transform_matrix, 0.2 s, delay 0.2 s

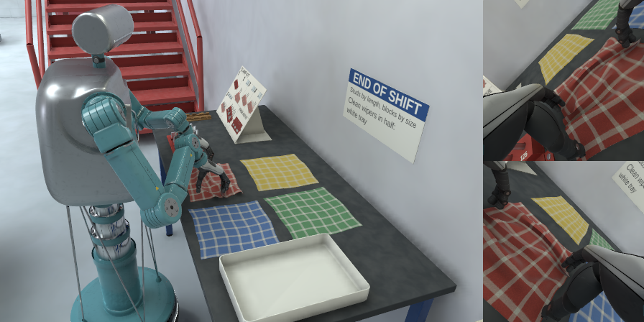R 387 -96 37, -10 0 -99, 99 0 -10, 80, tips 15 -1 125, 21 94 126, 4 93 125. L 386 116 36, -11 0 -99, -99 0 11, 78, tips 15 0 124, 21 -94 125, 4 -90 126. Base. Camera 105 -1269 834, 28 83 -49, 95 -31 2
right matrix: 0.004 0.995 -0.104 0.387 1.000 -0.004 0.003 -0.096 0.002 -0.104 -0.995 0.037; gripper: 0.080; thumb: 0.015 -0.001 0.125; index: 0.021 0.094 0.126; middle: 0.004 0.093 0.125
left matrix: -0.001 -0.994 -0.108 0.386 -1.000 0.001 -0.003 0.116 0.003 0.108 -0.994 0.036; gripper: 0.078; thumb: 0.015 0.000 0.124; index: 0.021 -0.094 0.125; middle: 0.004 -0.090 0.126
base: 0.000 0.000 0.000

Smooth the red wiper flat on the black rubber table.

right matrix: -0.005 0.995 -0.104 0.363 1.000 0.005 0.002 -0.094 0.003 -0.104 -0.995 0.044; gripper: 0.067; thumb: 0.015 0.005 0.124; index: 0.021 0.085 0.125; middle: 0.004 0.086 0.125
left matrix: -0.001 -0.995 -0.101 0.370 -1.000 0.001 0.001 0.118 0.000 0.101 -0.995 0.043; gripper: 0.056; thumb: 0.015 -0.018 0.125; index: 0.021 -0.081 0.126; middle: 0.004 -0.083 0.125
